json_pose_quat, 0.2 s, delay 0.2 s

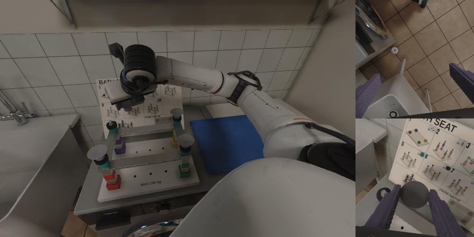R 571 -246 258, 71 -11 -70, -16 -99 0, 53. L 400 240 285, 0 0 -100, -48 88 0, 128. Base. Head -46 37. Camera 131 -62 522, 56 -57 -60, -72 -70 0
{"right": {"position": [0.571, -0.246, 0.258], "rotation": [0.030, 0.918, -0.074, 0.389], "gripper": 0.053}, "left": {"position": [0.400, 0.240, 0.285], "rotation": [0.001, 0.249, -0.968, 0.000], "gripper": 0.128}, "base": [0.000, 0.000, 0.000], "head": [-0.799, 0.648]}

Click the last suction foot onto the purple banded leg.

{"right": {"position": [0.601, -0.187, 0.246], "rotation": [0.019, 0.919, -0.050, 0.390], "gripper": 0.043}, "left": {"rotation": [0.001, 0.249, -0.969, 0.001]}}
